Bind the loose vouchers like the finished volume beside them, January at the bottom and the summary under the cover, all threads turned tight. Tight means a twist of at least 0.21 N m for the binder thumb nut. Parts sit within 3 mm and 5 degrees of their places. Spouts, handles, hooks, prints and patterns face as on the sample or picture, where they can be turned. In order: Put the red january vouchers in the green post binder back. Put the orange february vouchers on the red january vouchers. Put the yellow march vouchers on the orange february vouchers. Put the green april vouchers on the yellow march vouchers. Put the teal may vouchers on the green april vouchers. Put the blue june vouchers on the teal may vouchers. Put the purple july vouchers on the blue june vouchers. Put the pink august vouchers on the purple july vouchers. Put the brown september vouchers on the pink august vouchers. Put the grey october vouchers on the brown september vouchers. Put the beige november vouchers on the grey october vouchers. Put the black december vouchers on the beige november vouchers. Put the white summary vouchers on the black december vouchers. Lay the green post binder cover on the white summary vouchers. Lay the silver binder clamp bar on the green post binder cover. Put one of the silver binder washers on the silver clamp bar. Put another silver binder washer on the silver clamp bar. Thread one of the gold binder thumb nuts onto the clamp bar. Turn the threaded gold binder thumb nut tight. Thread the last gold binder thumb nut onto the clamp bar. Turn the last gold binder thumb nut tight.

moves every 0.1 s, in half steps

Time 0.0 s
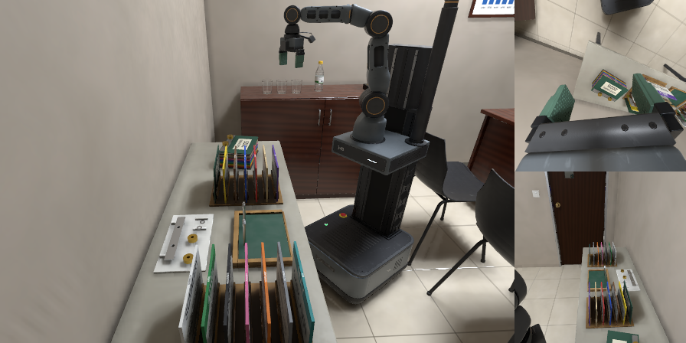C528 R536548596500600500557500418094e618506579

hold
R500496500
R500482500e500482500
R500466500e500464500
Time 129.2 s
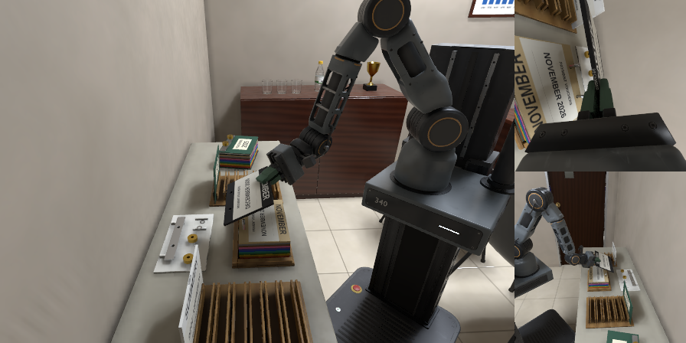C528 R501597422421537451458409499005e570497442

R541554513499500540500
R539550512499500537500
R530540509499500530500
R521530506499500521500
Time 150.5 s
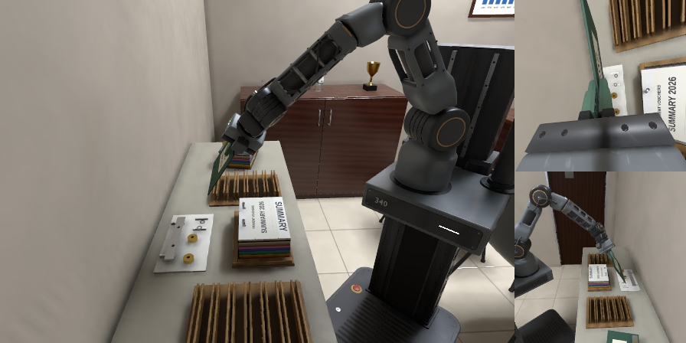C528 R480582439448572546582557503003e573496429

R531528428499502537500
R534532431499500537500
R540536438498500538500
R545538447496500539500
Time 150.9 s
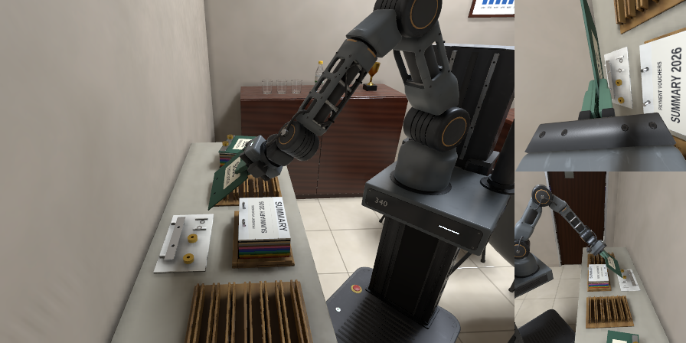C528 R488589425431556545564577503003e574496422

R551542461496500539500
R556546467499500540500
R559548474499502540500
R560550479498502538500
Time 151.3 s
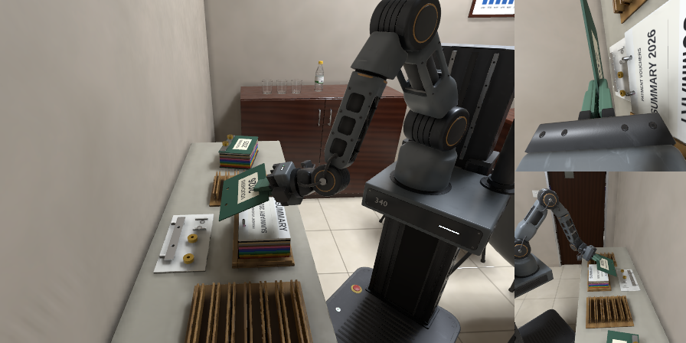C528 R500599418418535545540592502003e570502413

R559548480496500537500
R553546482498498535500
R541536487499500527500
R526526491500500518500
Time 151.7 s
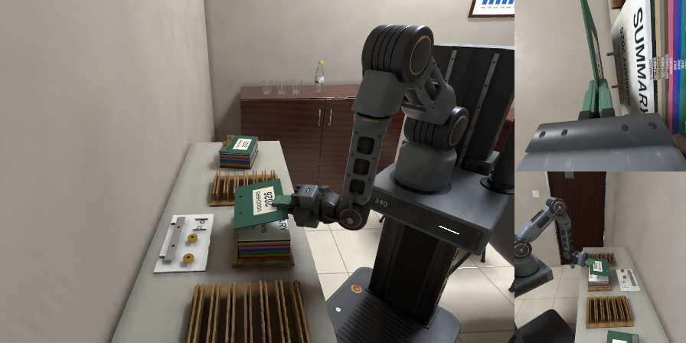C528 R510607415412517544519598501003e564514400

R513512497
hold
R498500501498502501500
hold
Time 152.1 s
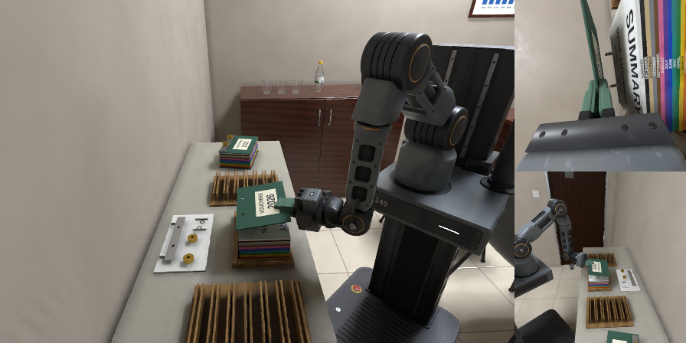C528 R511609415412514545516599500003e563517398

hold
R502506499
R503512500
R502518499501500502500
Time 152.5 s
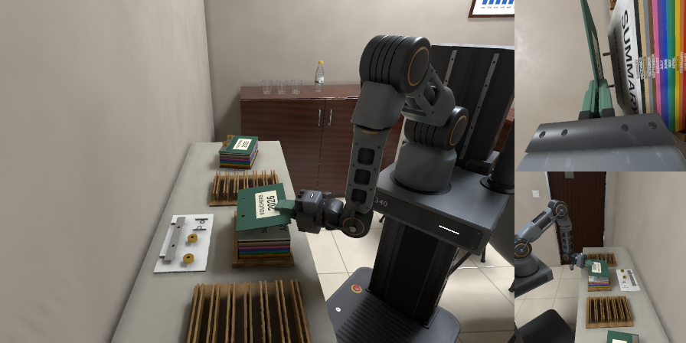C528 R511610415412514545516599500003e563518397

R500520500
R500524500500500500500
R500526500
R500518500
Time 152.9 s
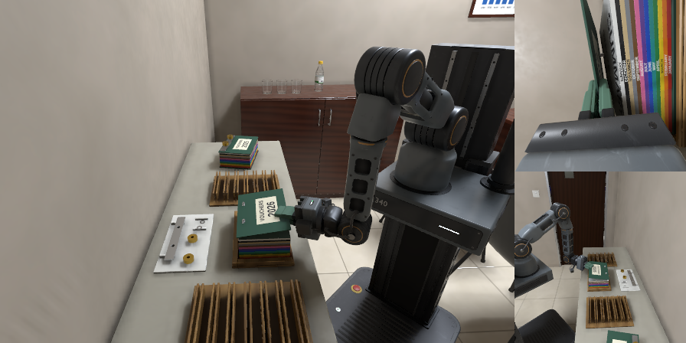C528 R511615415412514545516599500003e560523395

hold
R500500500
hold
R500500500500500500510
R500500500500500500509
hold
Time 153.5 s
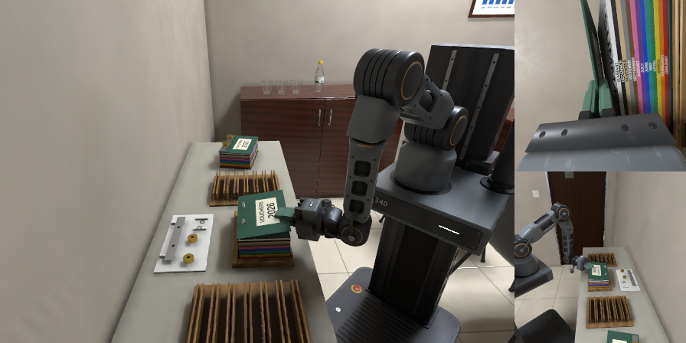C528 R511616415412514545516599500004e560524395

hold
hold
hold
R503500500
R518500493
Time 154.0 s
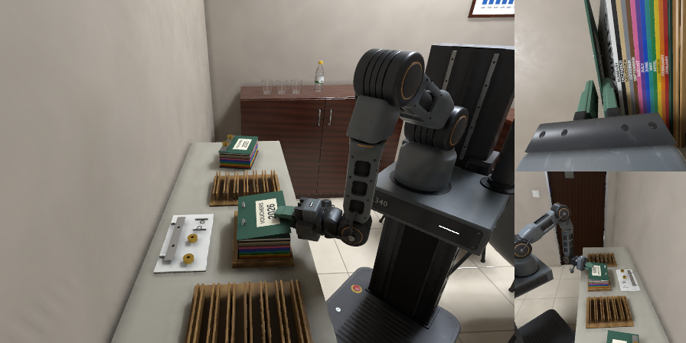C528 R511616415412514545516599500012e560524395

R534500488
R547498482
R549494481500500497523
R528472487497500487500
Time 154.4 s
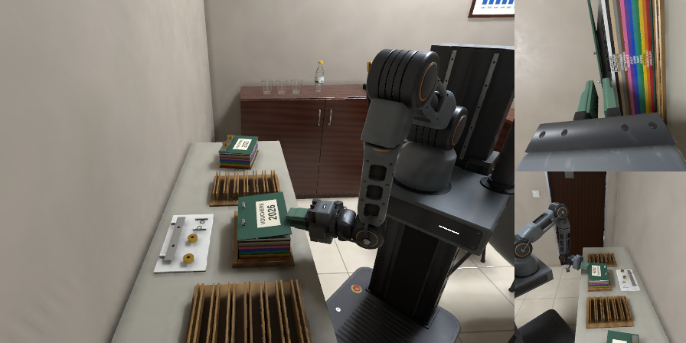C528 R520615411412515545517599501012e565523389

R497448497495500478500
R464446509493502469500
R443458513494502464500
R433466513494500461500
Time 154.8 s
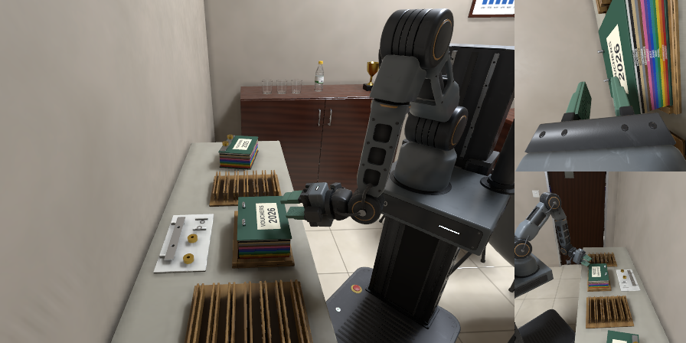C528 R515606412417534545536593496035e572506402

R433468513494500464500
R435472515494500464500
R437478515492500462500
R437486518492498462500
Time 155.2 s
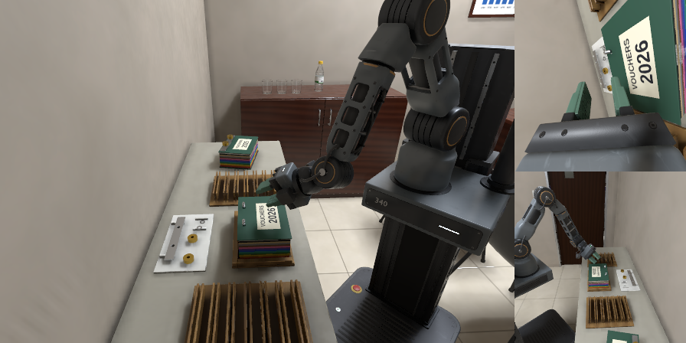C528 R501600415430557542560580491035e574498414

R440494518491494464500
R443504519491492464500
R445512522489492465500
R449524524489492465500
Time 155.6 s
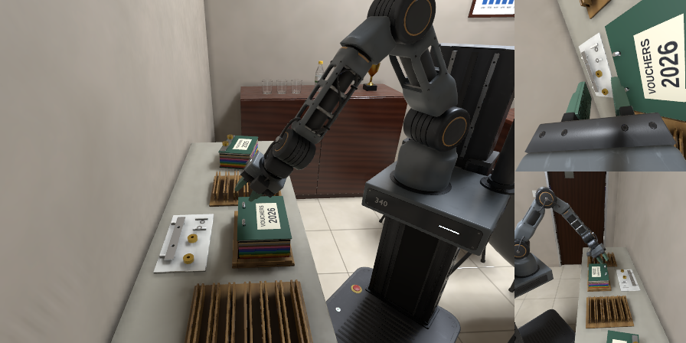C528 R489601419446577535579560489035e570499421

R452532527486490465500
R455542527486488465500
R458548527486486467500
R462554529486486467500
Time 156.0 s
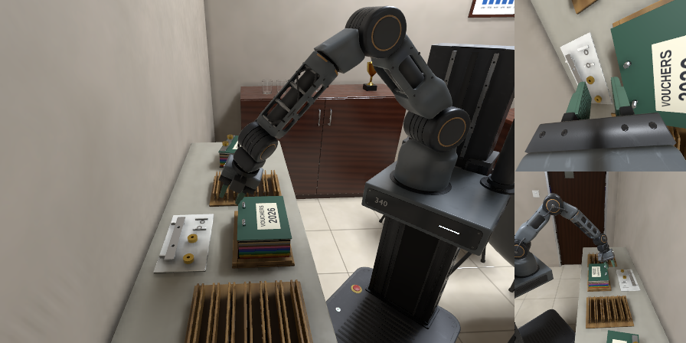C528 R479609425465591523592538491035e559507425

R462556529485486469500
R462556529483486467500
R462556529482486468500
R457556533483486470500
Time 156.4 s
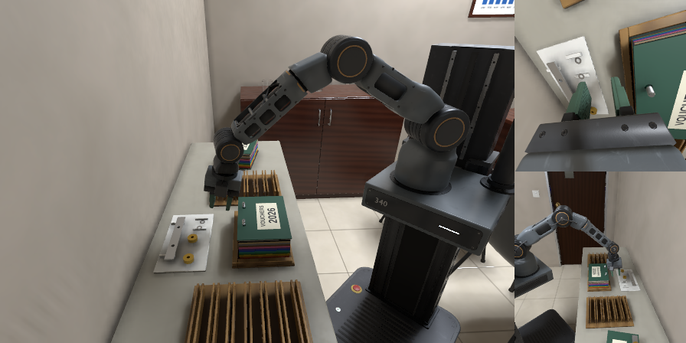C528 R471620431486599509599515497035e547522431

R452554537486486473500
R459542532489490480500
R469526523493494488500
R483510511
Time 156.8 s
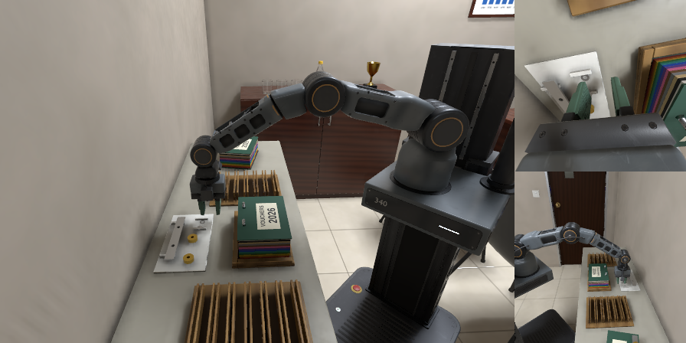C528 R462630438501600500600499503035e538542436

hold
hold
hold
hold
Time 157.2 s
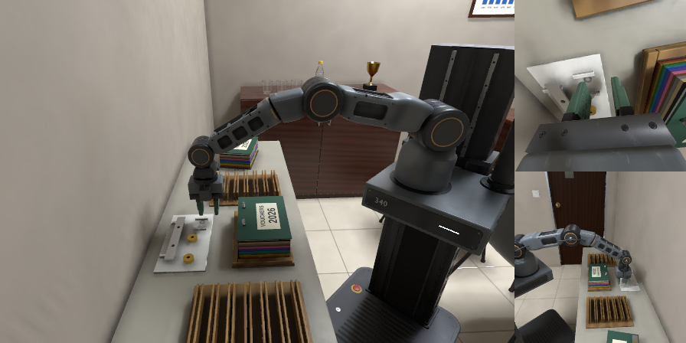C528 R462630438501600500600499504035e538544437

R500500500 B501500500
B509500500
B524500500
R497502497502500499500 B540500500
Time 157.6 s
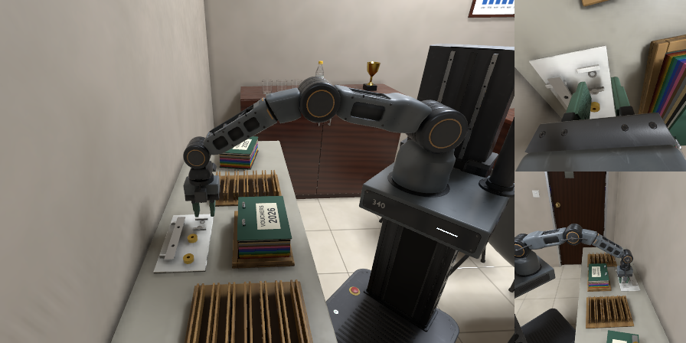C528 R457630434501600500600499503035e535544434

B550500500
B554500500
B549500500
B538500500
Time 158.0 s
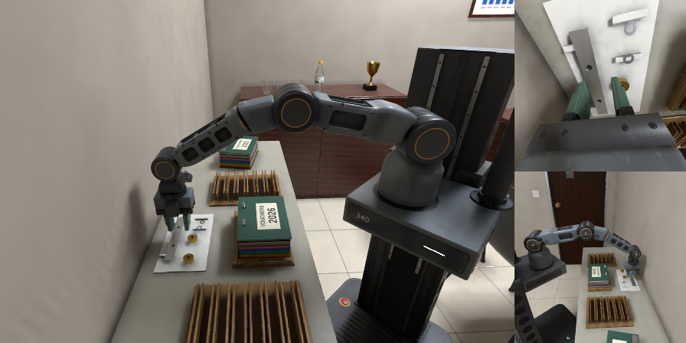C528 R442630419502600500600498503035e520544419

B522500500
hold
hold
hold
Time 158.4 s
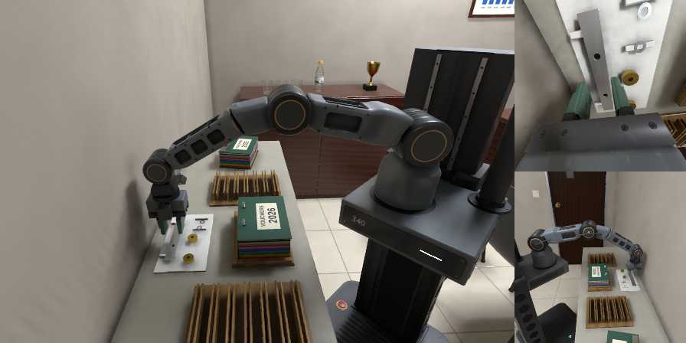C528 R440630417501600500600499503035e516544415

hold
hold
hold
R504516502
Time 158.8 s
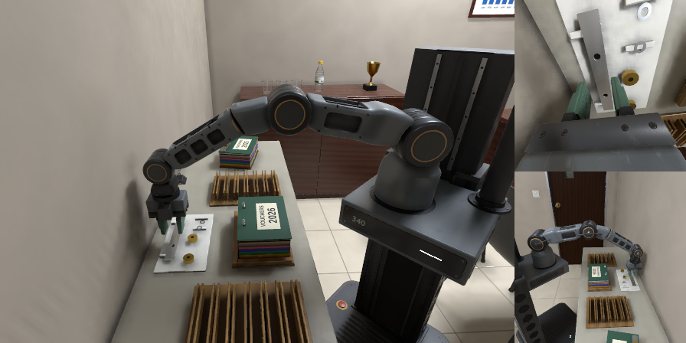C528 R440630417501600500600499503035e516544415

R508534504
R505538503
R501530502
R500518500
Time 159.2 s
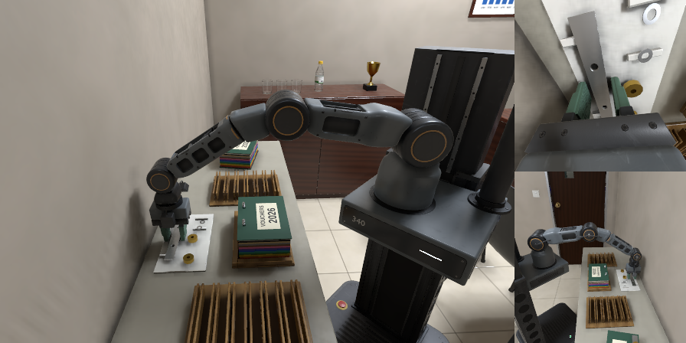C528 R440637417501600500600499503035e515548415

hold
hold
R500498500500500500465
hold
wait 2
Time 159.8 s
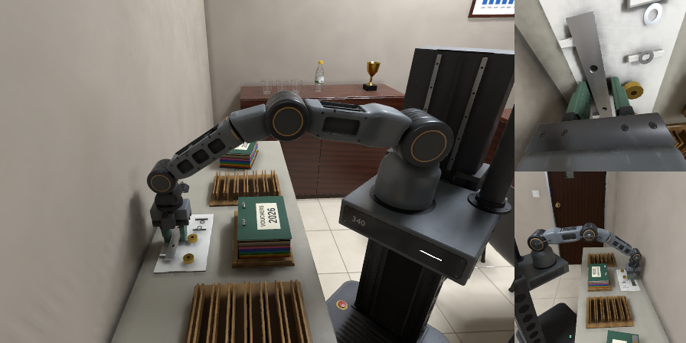C528 R441637417501600500600499503031e515548415

hold
hold
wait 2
R500498500
R503482500
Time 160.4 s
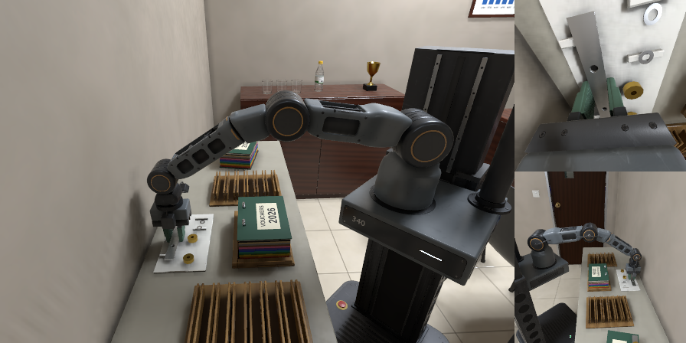C528 R441637417501600500600499503023e515548415

R508460501
R524434501
R538416502
R554412502
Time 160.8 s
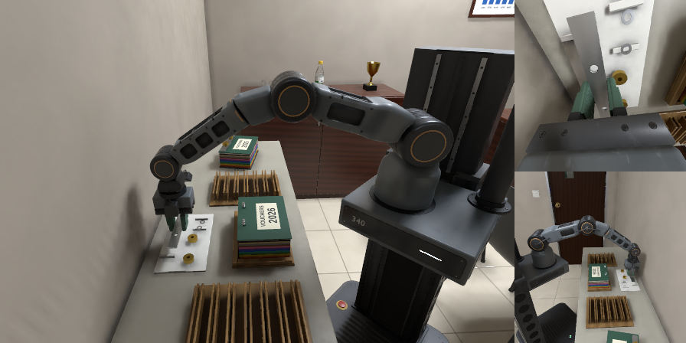C528 R445625417501600500600499503023e519534416

R568420504
R585440502
R598460502
R606480503
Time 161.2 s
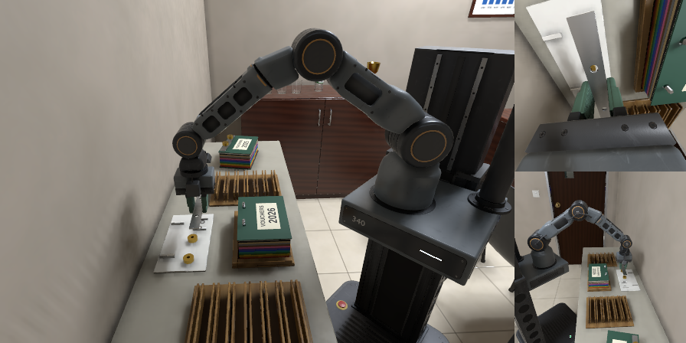C528 R462613418501600500600499503023e530513416

R608494505
R605502504
R595504505
R571512504500502500500
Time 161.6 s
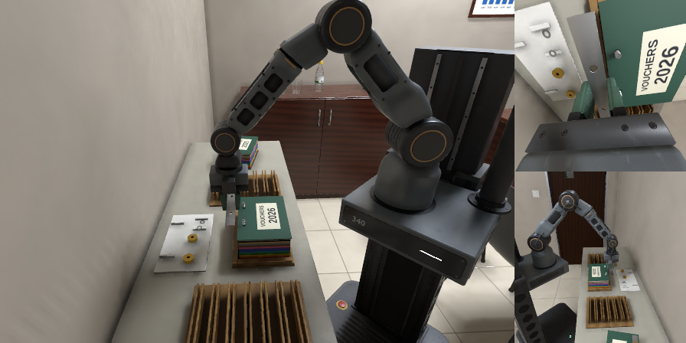C528 R483612419501600500600499503023e542502416

R543518501
R520514499500500500500
hold
hold
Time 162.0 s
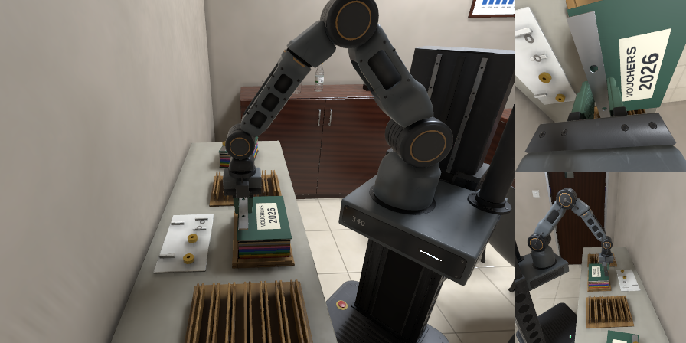C528 R489615419501600500600499503023e544500416

hold
R500504500
R500510500
R500512500
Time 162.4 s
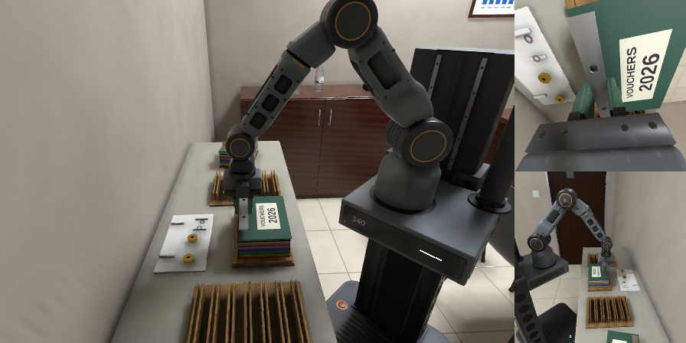C528 R489616419501600500600499503023e543501416

R500512500
R500514500
R500516500
R500512500
